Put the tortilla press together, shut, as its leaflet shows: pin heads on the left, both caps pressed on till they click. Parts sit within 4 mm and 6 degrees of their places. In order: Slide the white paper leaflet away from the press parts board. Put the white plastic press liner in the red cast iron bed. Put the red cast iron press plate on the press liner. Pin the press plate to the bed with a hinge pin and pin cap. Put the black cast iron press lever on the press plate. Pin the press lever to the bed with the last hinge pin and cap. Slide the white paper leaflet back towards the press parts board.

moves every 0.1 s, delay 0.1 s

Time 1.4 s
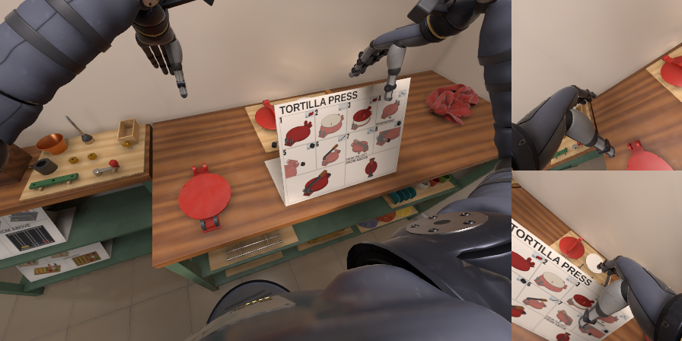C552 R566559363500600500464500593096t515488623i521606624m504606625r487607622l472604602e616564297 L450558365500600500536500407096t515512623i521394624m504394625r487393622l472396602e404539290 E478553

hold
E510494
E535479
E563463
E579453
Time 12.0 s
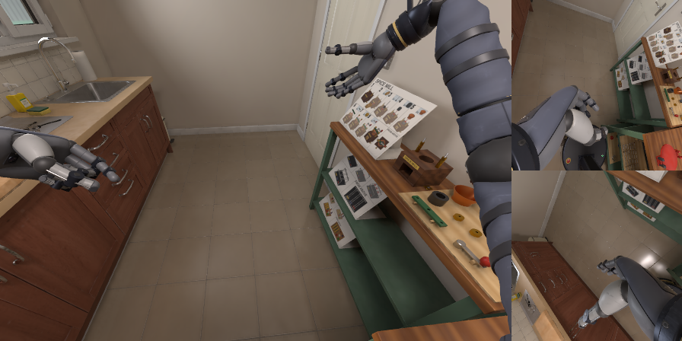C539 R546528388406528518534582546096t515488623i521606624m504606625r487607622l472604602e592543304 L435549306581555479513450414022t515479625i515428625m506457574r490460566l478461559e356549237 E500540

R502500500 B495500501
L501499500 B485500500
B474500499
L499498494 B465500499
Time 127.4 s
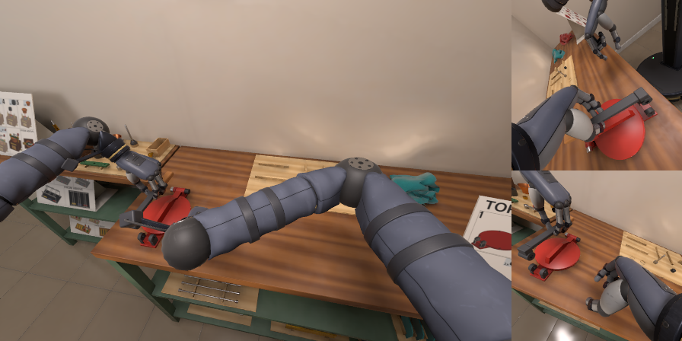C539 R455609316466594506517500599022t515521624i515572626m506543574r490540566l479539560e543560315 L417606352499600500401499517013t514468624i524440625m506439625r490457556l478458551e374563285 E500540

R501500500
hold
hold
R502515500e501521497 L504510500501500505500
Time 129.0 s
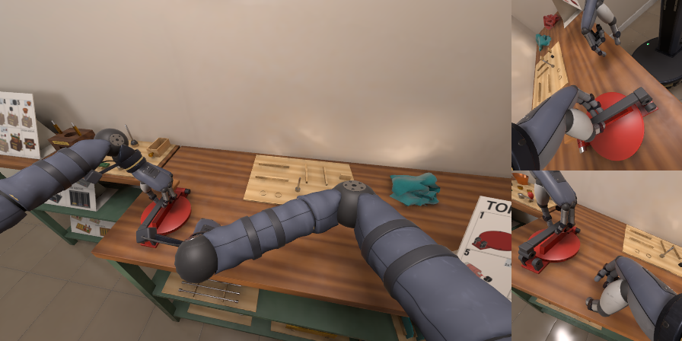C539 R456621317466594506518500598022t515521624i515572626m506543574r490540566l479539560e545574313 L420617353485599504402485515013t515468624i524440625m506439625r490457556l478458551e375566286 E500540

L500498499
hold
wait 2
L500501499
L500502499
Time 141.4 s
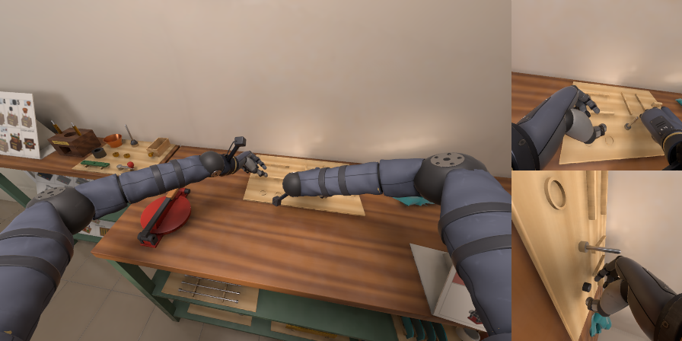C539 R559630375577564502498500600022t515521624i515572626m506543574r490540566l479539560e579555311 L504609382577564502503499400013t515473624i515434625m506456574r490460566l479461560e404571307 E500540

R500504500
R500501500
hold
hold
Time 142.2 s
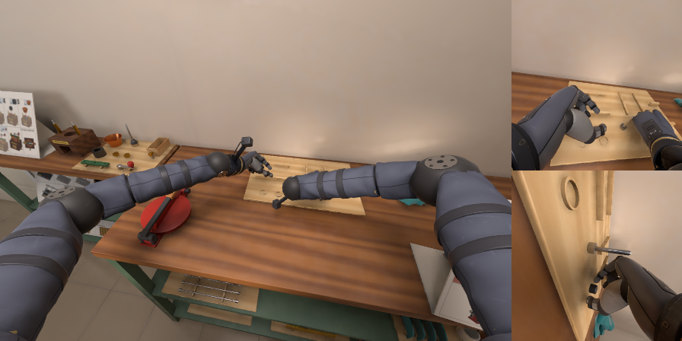C539 R559632375577564502498500600016t515524624i516567626m506543574r490540566l479539560e579556311 L510609382577564502502500400013t515473624i515434625m506456574r490460566l479461560e408572309 E500540

R500499500i500494500 L511501499
Rt500504500i500494500 L503500500
Rt500504500i501494500
Rt500504500i501494500
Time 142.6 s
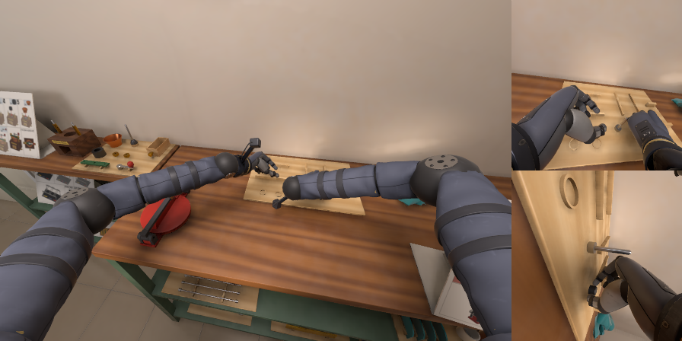C539 R559632375577564502498500600008t515529624i516560626m506543574r490540566l479539560e579556311 L514609382577564502502500400013t515473624i515434625m506456574r490460566l479461560e412574310 E500540

Rt500504500i501494500
Rt499504500i500494499
Rt499504500i500494499
Rt500504500
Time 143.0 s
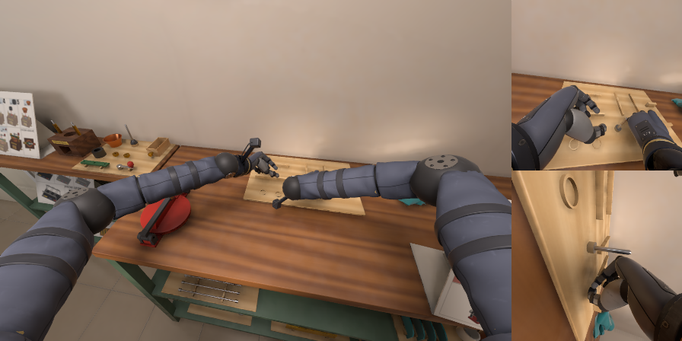C539 R559632375577564502498500600000t515533624i516553625m506543574r490540566l479539560e579556311 L514609382577564502502500400013t515473624i515434625m506456574r490460566l479461560e412574310 E500540

R500497500t500505500
R500493500t500505500
R500488500t500505500
R500483499t500505500
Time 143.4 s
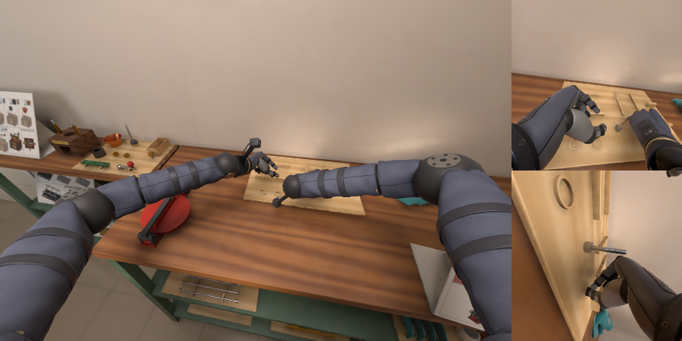C539 R559629375577564502498500600000t515538625i517551625m506543574r490540566l479539560e580555311 L514609382577564502502500400013t515473624i515434625m506456574r490460566l479461560e412574310 E500540

R499474498501500501500
R497467496501500505500t501505498i501495498m500500499e512480495
R492473490501501514500t501509497i502490497m500500497r500500497l500500498e520482491
R487482484501503523500t501508497i502491497l501500497e526487487
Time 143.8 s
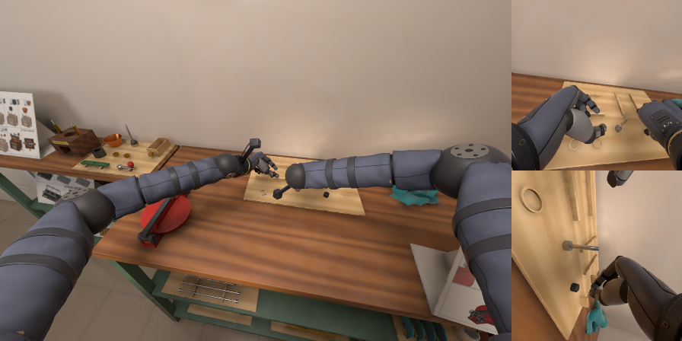C539 R557618373569572503498498600000t515540624i517551625m506543573r490540565l479539559e586548308 L514610382577564502502500400013t515473624i515434625m506456574r490460566l479461560e412575310 E500540

R485488482501503528500t501504499i501495499m500500497
R484491481502503529500t500505499m500500497r500500497l500500497
R484492481502503530500t500504499i499501500m500500498r499501499l499501499
R484493480501503530500t500504499m500500501r499501501l500501501
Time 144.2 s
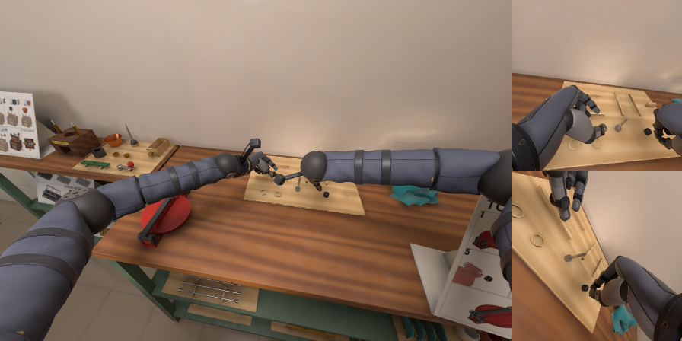C539 R548614364532595503504495600000t515539625i517549625m506543569r490540562l479539556e600548300 L514610382577564502502500400013t515473624i515434625m506456574r490460566l479461560e412574310 E500540

R484493481501503530500i499502500m500500503l500500502
R484495481502503530500t500503499i500502500m500500503r500500503l500500502e527509476
R485495481502504530500m500500502l500499502e526510475
R485496480501503529500m500500502e525513473
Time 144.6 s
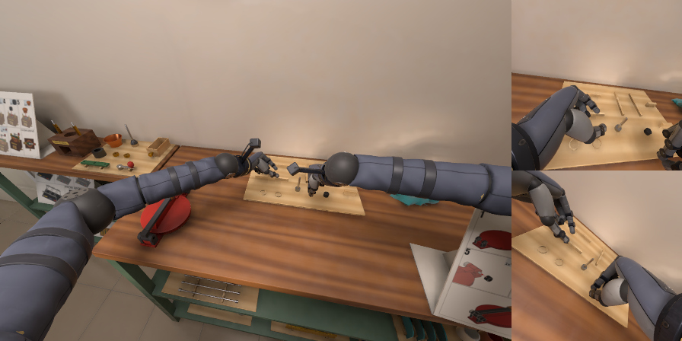C539 R539611356488599506512496599000t514538625i517550625m506543572r490541565l478539558e612552289 L514610382577564502502500400013t515473624i515434625m506456574r490460566l479461560e412574310 E500540

R485496481501503528500i500501500r500500501e522513474
R485497482502503527500
R488497485502502523500
R491499488501501517500
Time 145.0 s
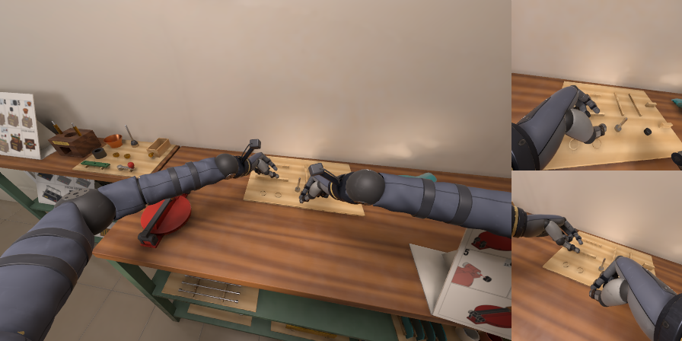C539 R531610349451586510517498599000t514538625i517550625m506543574r490540565l479539559e620559278 L514610382577564502502500400013t515473624i515434625m506456574r490460566l479461560e412575310 E500540

R495499494500501509500
hold
hold
R500501500500500500500
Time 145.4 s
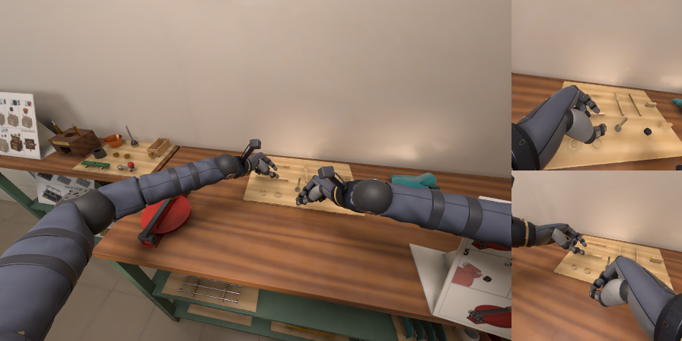C539 R530609347444582510518500598000t514538625i517550625m506543574r490540565l479539559e621560276 L514610382577564502502500400013t515473624i515434625m506456574r490460566l479461560e412575310 E500540

hold
hold
hold
Ri500502500
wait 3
R504499505499500493500 L492500504499505500500
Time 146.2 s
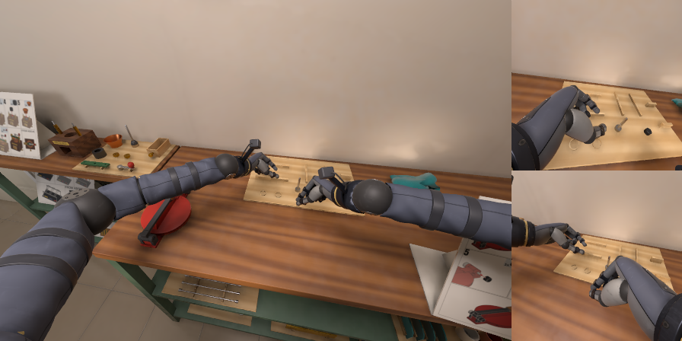C539 R530609347444582511518500598000t514538625i517550625m506543574r490540565l479539559e621560276 L514610382577564502502500400013t515473624i515434625m506456574r490460566l479461560e412575310 E500540

R508499509498500487500t500500499i499505501 L484499508499510500500
R511498513497500482500t500491500i498514502 L479497512500511500500e494486501
R514499516496500477500t500484500i498522502 L480497512500511500500e497503498
R517499518495500473500t501483500i498524501r500500501e479480527 L483497509500510500500e500511498
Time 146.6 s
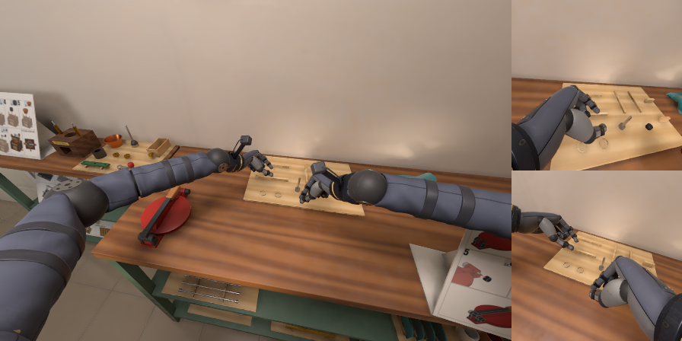C539 R535609351463593507518499598000t514534625i516555626m506543574r490540565l479539559e617555284 L507610385576564491489500401013t515473624i515434625m506456574r490460566l479461560e410570310 E500540

R518499520495500471500i499518499e474479529 L491499504e500507498
R519499521495500469500t501495499i500506498e470481530 L498499501501502500500e501503500
R520500521495501469500i500500499 Le500500500
R520501521495501469500
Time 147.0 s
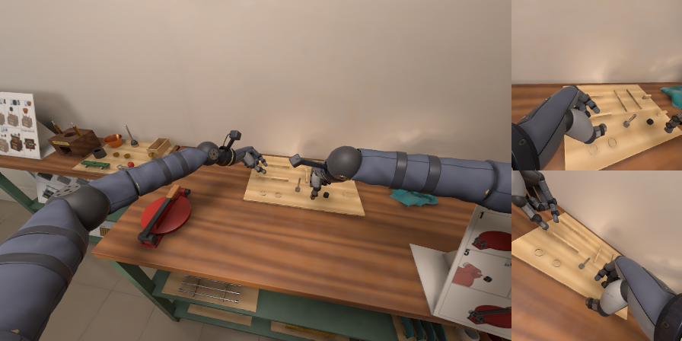C539 R545609360507600499517500598024t515520624i515575626m506543574r490540566l479539559e605547296 L504609387575564486482500402013t515473624i515434625m506456574r490460566l479461560e410572310 E500540

R519502521494500468500t500501500
R519502521495500468500
R519502521496500470500i500499499e462496521
R518503519496500473500e465497517
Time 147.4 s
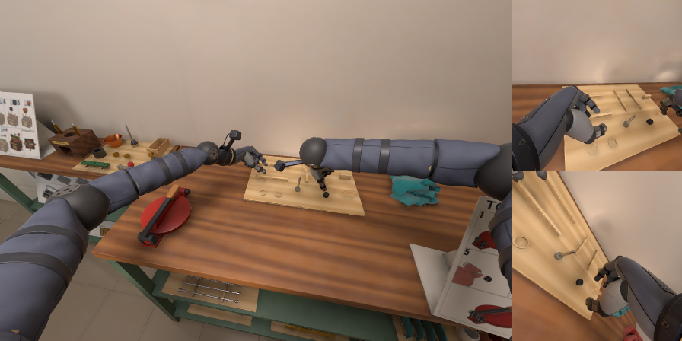C539 R556610369551585490518500598022t515521624i515573626m506543574r490540566l479539559e589544306 L504609387575564486482500402013t515473624i515434625m506456574r490460566l479461560e410572310 E500540

R515503515496500477500i500499500
R511503511497500483500
R506502506499500491500
hold
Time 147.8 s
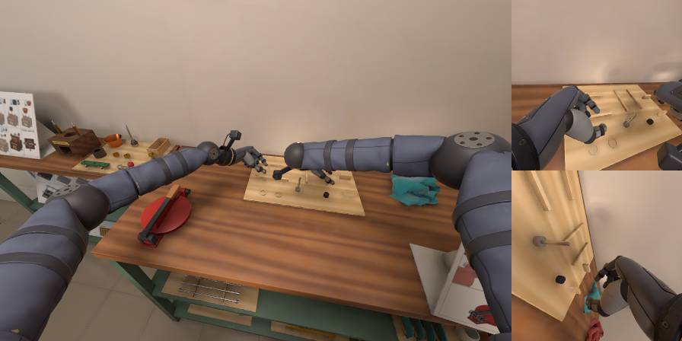C539 R563610375575565485519501598022t515521624i515573626m506543574r490540566l479539559e579545311 L504609387575564486482500402013t515473624i515434625m506456574r490460566l479461560e410572310 E500540

hold
hold
R500515499501499500500
R501531500
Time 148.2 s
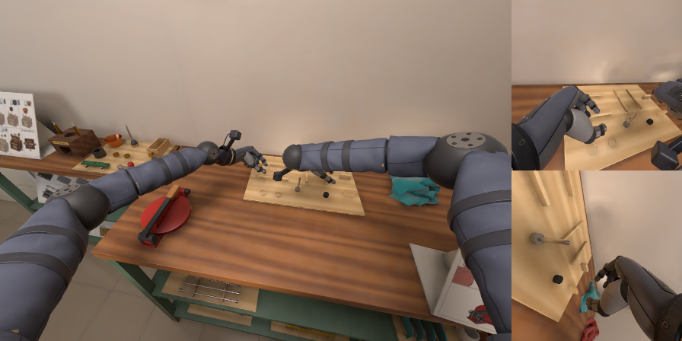C539 R563611375575565486518500598022t515521624i515572626m506543574r490540566l479539559e579546311 L504609387575564486482500402013t515473624i515434625m506456574r490460566l479461560e410572310 E500540

R501537500
R501536500e492519503
R500530500
R500522500
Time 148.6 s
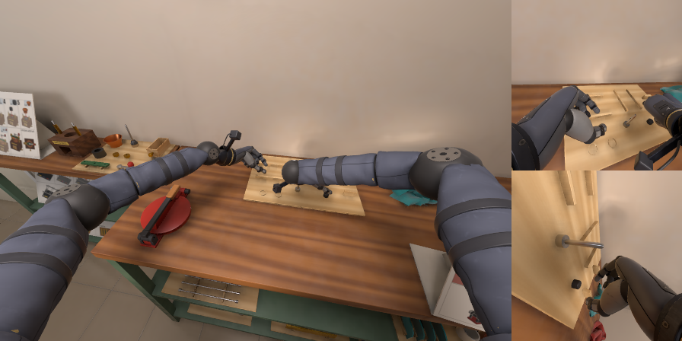C539 R563627375575564486518500598022t515521624i515572626m506543574r490540566l479539559e576555312 L504609387575564486482500402013t515473624i515434625m506456574r490460566l479461560e410572310 E500540

R500515499
R500509499
hold
hold
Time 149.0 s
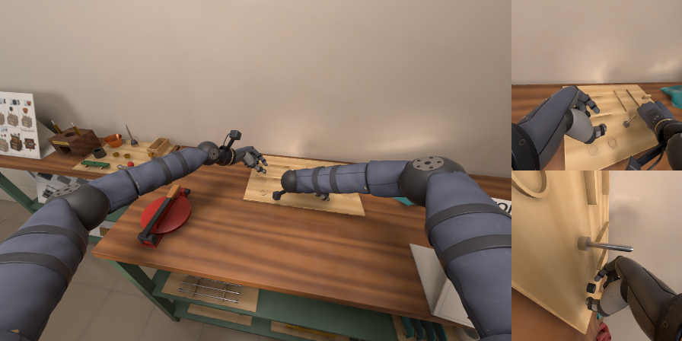C539 R563632375575564487518500598022t515521624i515572626m506543574r490540566l479539559e575558312 L504609387575564486482500402013t515473624i515434625m506456574r490460566l479461560e410572310 E500540

R500500500
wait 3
Rt500504501i500494500
hold
Rt500504500i500494500
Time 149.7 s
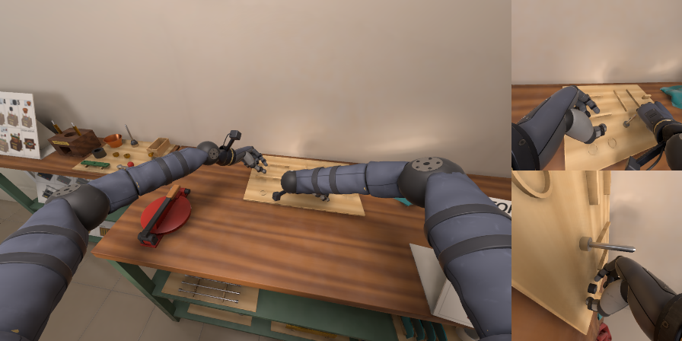C539 R563633375575565487518500598019t515523625i515570626m506543574r490540566l479539559e575558312 L504609387575564486482500402013t515473624i515434625m506456574r490460566l479461560e410572310 E500540

Rt500506500i500494500
Rt500506500i500494500
Ri500493500
Rt499505500i500493500
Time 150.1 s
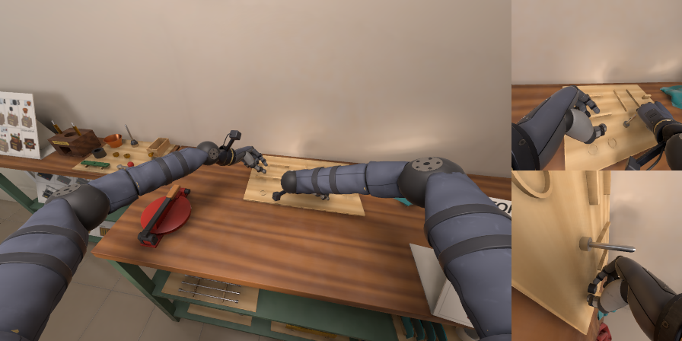C539 R563633375575565487518500598009t516529625i516563626m506543574r490540566l479539559e575558312 L504609387575564486482500402013t515473624i515434625m506456574r490460566l479461560e410572310 E500540

Rt499502499i500497499
Rt500507498i501494498r500500499
Rt502511496i502490496m500500497r500500497l501501498
Rt502513496i502488496
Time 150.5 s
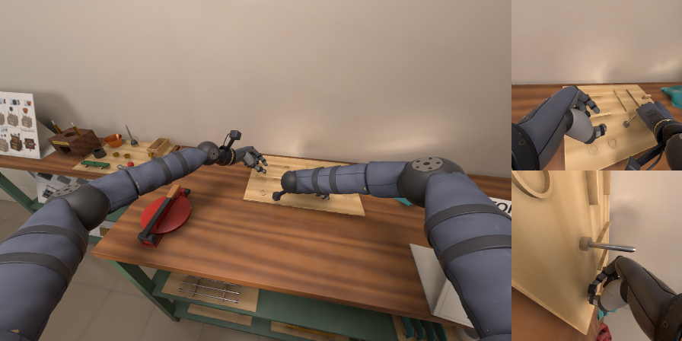C539 R563632375575565487518500598007t515530625i516560626m506543574r490540566l479539559e575558312 L504609387575564486482500402013t515473624i515434625m506456574r490460566l479461560e410572310 E500540

Rm500500497r500500497l501501497
R500498500t501512497m500500497r500500497
R500494500i502488496m500500497l500500498
R500490500m500500497r500500497l500500498
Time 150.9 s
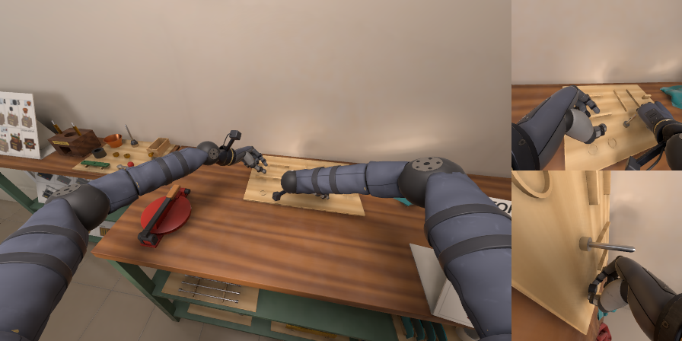C539 R563632375575564487518500598006t515531624i516560626m506543571r490540562l479540556e575558312 L504609387575564486482500402013t515473624i515434625m506456574r490460566l479461560e410572310 E500540

R500486499
R499482499m500500497r500500497l500501498 L504501498499497500500
R499477499500500501500 L511502494499493500500
R498474498500500503500m500500497r500501497l500501498e507482497 L516502490500491500500e500482503
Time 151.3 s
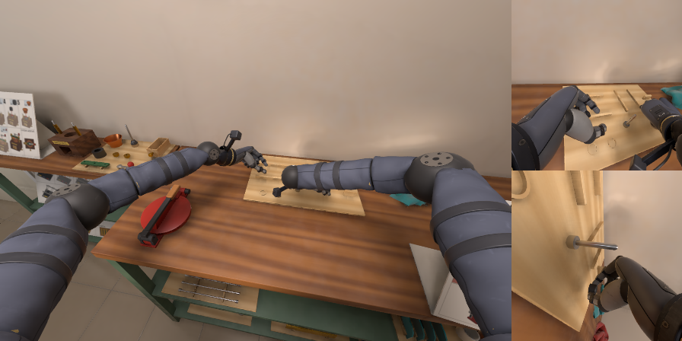C539 R563625374575565487517500598006t515531624i516560626m506544567r490540559l479540553e578553311 L505609386576564488485499401013t515473624i515434625m506456574r490460566l479461560e410569310 E500540

R494476493502500509500e515481494 L518502488500490500500e502493502
R488482487503500518500m500501498l500501498e526486489 L519502488500489500500
R484487483504500525500e533491485 L515501492500491499500
R482490482505500528500m500501498r500501499e535494482 L507499497500495499500
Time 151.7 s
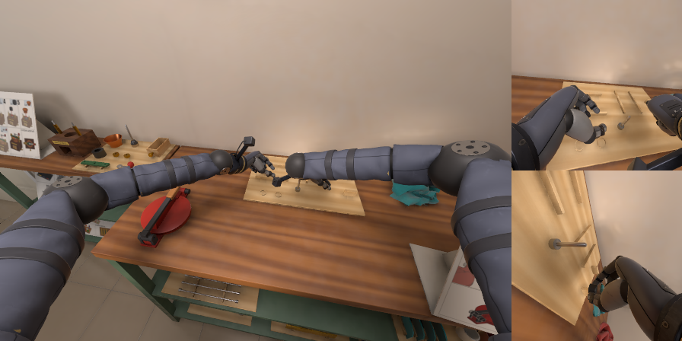C539 R560617372565575489517499598006t515531624i516560626m507544564r490541557l478541552e584547309 L512610382576565498498499400013t515473624i515434625m506456574r490460566l479461560e411568311 E500540

R481492481505501529500
R480492480504500529500
R481493480504500529500
R481494480504500530500 L500500500
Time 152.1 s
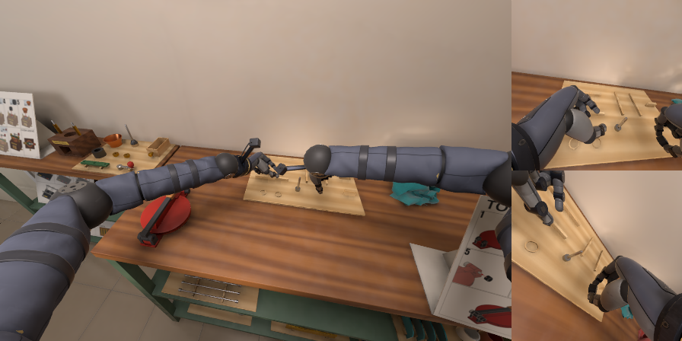C539 R549613363527596496518499598006t515531624i516560626m507545563r490542556l478542551e600547300 L514610381577564502503499400013t515473624i515434625m506456574r490460566l479461560e412571310 E500540

R481495480505500530500
R482495480505500530500e529513472
R482496481504500529500e525512472
R482497482504500528500e522514473
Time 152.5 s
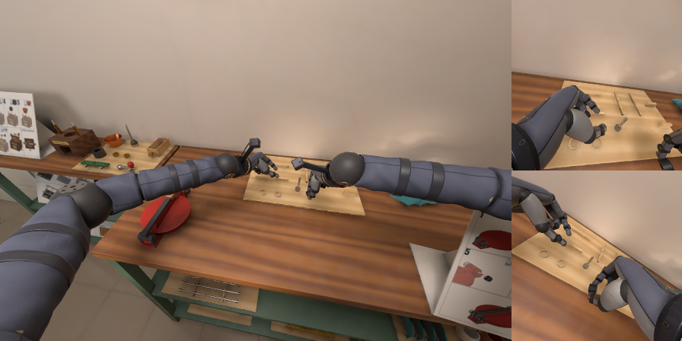C539 R538611354477597505518499598006t515531624i516560626m507545563r490542556l478542551e615554285 L514610382577564502503499400013t515473624i515434625m506456574r490460566l479461560e412571310 E500540

R484498484504500524500e517515477
R487498487503500520500e513513481
R491498491502499514500e508508487
hold
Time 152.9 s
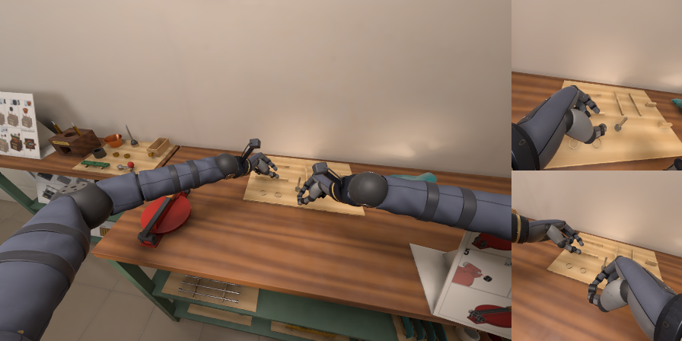C539 R530609348446584510518500598006t515531624i516560626m507545563r490542556l478542551e621559277 L514610382577564502503499400013t515473624i515434625m506456574r490460566l479461560e412571311 E500540

hold
hold
hold
hold
L514512500
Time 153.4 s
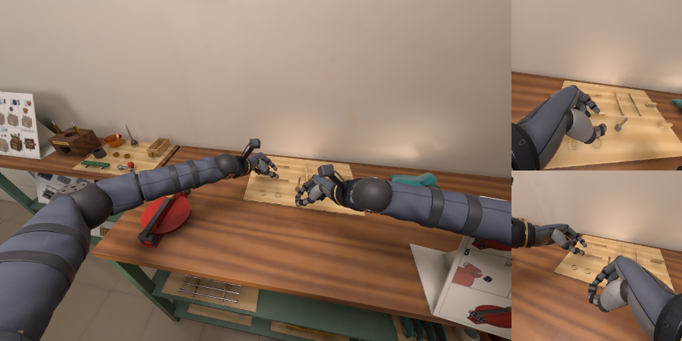C539 R530609347444582510518500598006t515531624i516560626m507545563r490542556l478542551e621559277 L514610382577564502503499400013t515473624i515434625m506456574r490460566l479461560e412571310 E500540

L529525501501500501500
L537531501
L538531502
Rt502512497r499501499 L533527501e535516500
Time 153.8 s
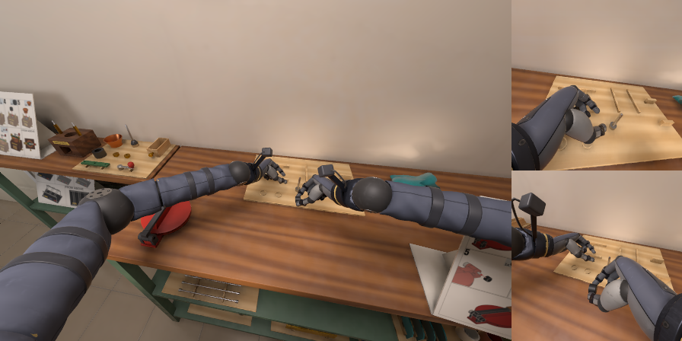C539 R530609347444582510518500598006t515531624i516560626m507545563r490542556l478542551e621559277 L526621382576565502502500400013t515473624i515434625m506456574r490460566l479461560e426580311 E500540

L525521500
L516513500
L509508500
hold
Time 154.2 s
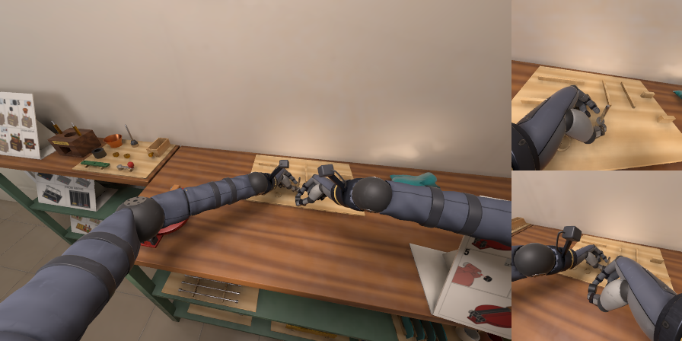C539 R530609347444582510518500598006t516531624i516560626m507545563r490543556l478542551e621559277 L536629382576565502502500400013t515473624i515434625m506456574r490460566l479461560e435583311 E500540

L501501500
hold
hold
L500499500t500496500i500503500
Rt501510498i501490497 L500498500t500495500i500504500
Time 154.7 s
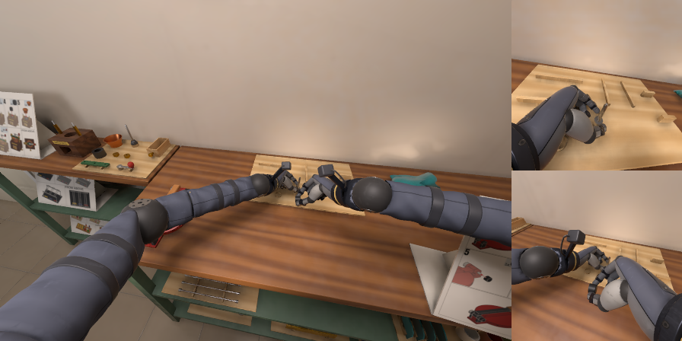C539 R530609347444582510518500598006t516531624i516560626m507545563r490543556l478542551e621559277 L537630382576565502503500400012t515472624i515434625m506456574r490460566l479461560e436584311 E500540

Rt501509498 Lt500495500
Ri501491497 Lt500496500i500504500
Lt500496500i500504500
Rt501508498
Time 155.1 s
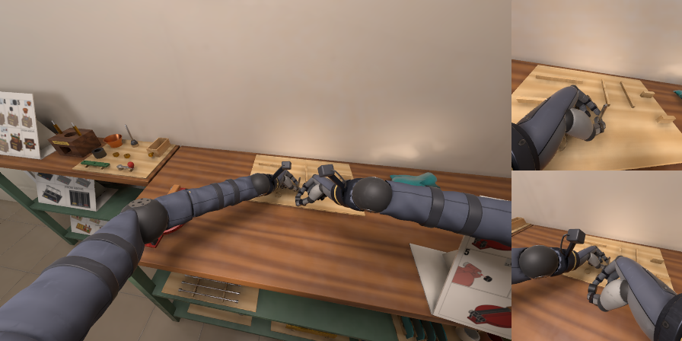C539 R530609347444582510518500598007t516531625i516560626m507545563r490543556l478542551e621559277 L537629382576565502503500400005t515467624i515438625m506456574r490460566l479461560e436584311 E500540

Ri501492498m500500501r500500501 Lt500496500i501504500
Lt500496500i501504500
Lt500496500i501504500
Lt500501500i500504500
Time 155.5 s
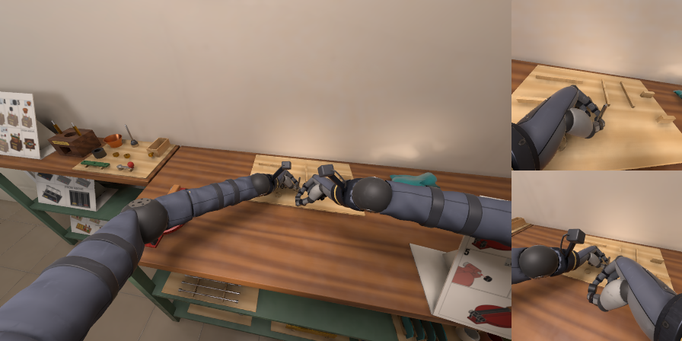C539 R530609347444582510518500598007t516531625i515560626m507545563r490543556l478542551e621559277 L537629382576565502503500400000t515463625i516443626m506456574r490460566l479461560e436584311 E500540

Rl501500501 Lt500497499i500503499l500500499
Lt501493497i501507497m500500497r500500497l500500497
Rm500500501 Li501505497
Lt501491498i501506498m500500497r500500497
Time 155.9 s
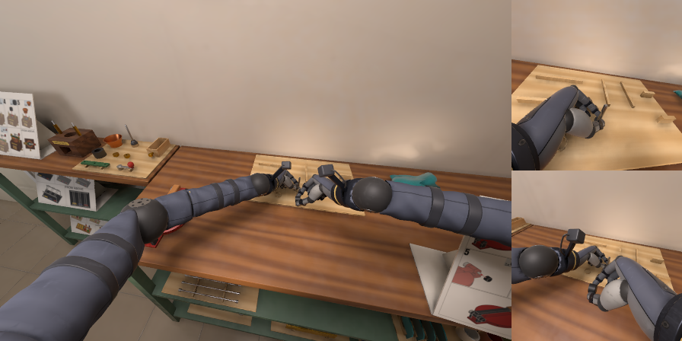C539 R530609347444582510518500598007t516531625i515560626m507545563r490543557l479542552e621559277 L537629382576565502503500400000t515463624i516444625m506456572r490460564l479461557e436584311 E500540

Lt500493498m500500497r500500497l500500498
R497499498 Li501507498m500500497l500500498
R487495492 L500497500m500500497r500500497l500499498
R476490485 L499493500m500500497r500500497l500499498
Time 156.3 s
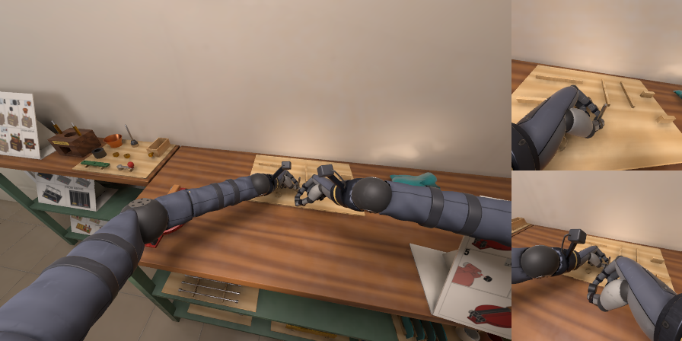C539 R527608346444582510517500598007t516531625i515560626m507545564r490543557l479542552e620559278 L537629382576565502503500400000t515462624i516444625m506456569r491460561l479460555e436584311 E500540

R466486480 L499486500
R459485476e481500526 L498480499t501493498m500500497r499499498l500499498
R455488474t500507498e473499532 L493471497500500501500
R454493473e465503535 L484466495500501505500
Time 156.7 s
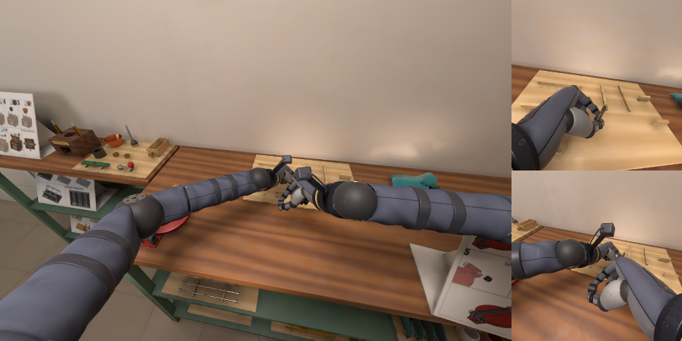C539 R513602337444582510518500598007t516531625i515560626m507545564r490543557l479542552e615560285 L536622382576565502503500400000t515462624i516444625m506456566r490459558l478459553e434581312 E500540

R453500472501500501500e460509535 L467475488501501511500r500498499e466471503
R454507472e455514533 L450489482501501516500e457473498
R456512474500500500500e453517529 L442495479501502518500e454474494
R460514476e454517524 L441497478502502519500e457474491
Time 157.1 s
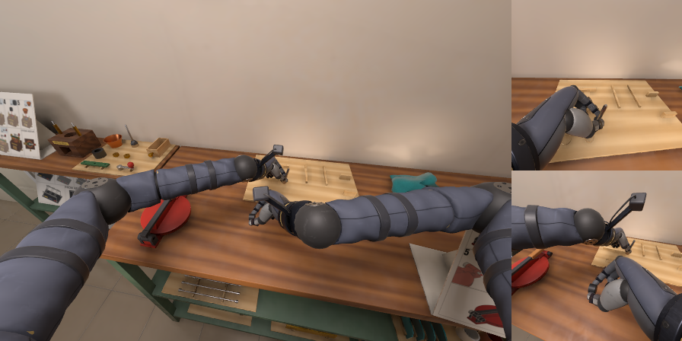C539 R490604324444582511518499598007t516531625i515560626m507545564r490543557l479542552e593565304 L516613375561579503501503400000t515462624i516444625m506456565r490457557l478459552e415568312 E500540

R468513480e460515517 L441497478502502520500e460474488
R477510485e469512511 L442497478501502520500e463476484
R487505492 L442497477501502519500e464477483
L442498477501502519500e466479481
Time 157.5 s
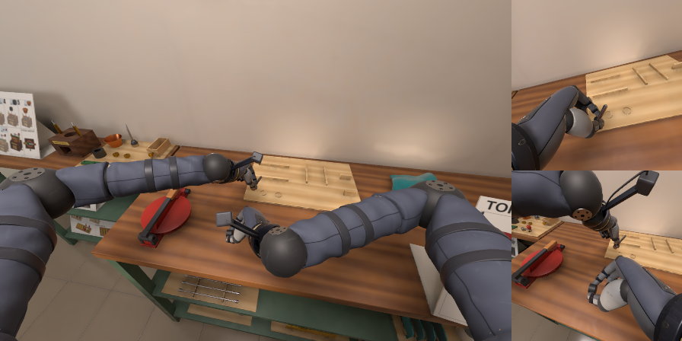C539 R480609318444582511518500598007t516531625i515560626m507545564r490543557l479542552e581570309 L492613367539592505498506400000t515462624i516444625m506456565r490457557l478459552e402560308 E500540

L442498478501502520500e468482480
L442498478501501520500e471482478
L442498478501501520500t502494499m500499499
L442499478501502520500
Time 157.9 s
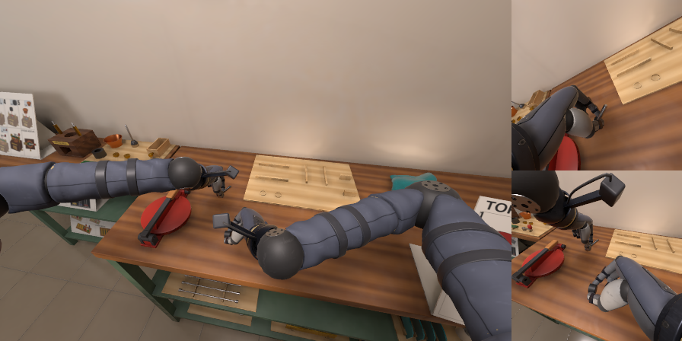C539 R479609318444582511518500598007t516531625i515560626m507545564r490543557l479542552e579570309 L465612357511599508495508400000t515462624i516444625m506456565r490457557l478459552e387552299 E500540

L441499479502502520500
L441499478502501520500e475492470
L442499478501501520500e477493469
L442499479501502520500e476498465
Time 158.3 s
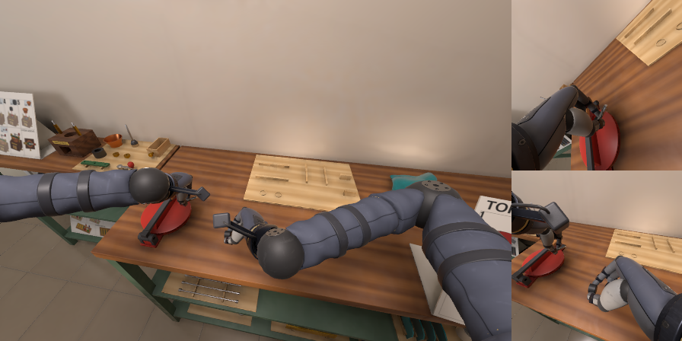C539 R479609318444582510518500598007t516531625i515560626m507545564r490543557l479542552e579570309 L435611347478597511489509401000t515462625i516444625m506455564r490457557l478459552e372547282 E500540

L441499478501502519500e477500461
Rt499507498 L442500478501501519500
L444500479502501519500
L447500480502501518500
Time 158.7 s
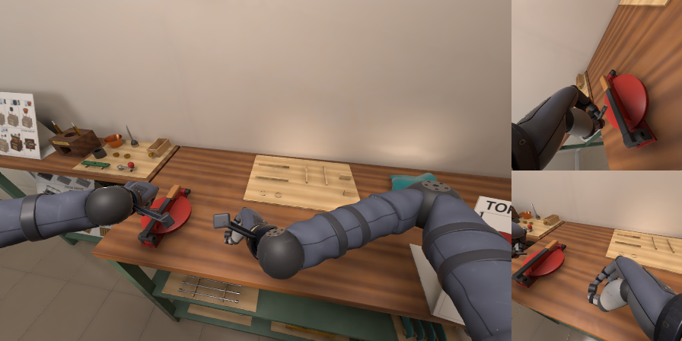C539 R479609318444582510518500598007t515531624i515560626m507545564r490543557l479542552e580570309 L408610338452586515484508402000t515462625i516444625m506455564r490457557l478459552e362549264 E500540

L456500483501501515500
L466500487501500512500
L482500493500500507500
L495500498
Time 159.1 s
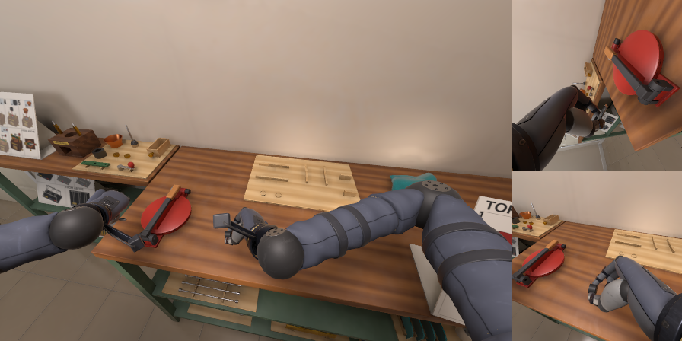C539 R479609318444582511518500598007t515531624i515560626m507545564r490543557l479542552e580570309 L393610333438577517482507402000t516462625i516444625m506455564r490457557l478459552e358553251 E500540

hold
hold
R500500499 L499514500500498500500
L498528500500497500500
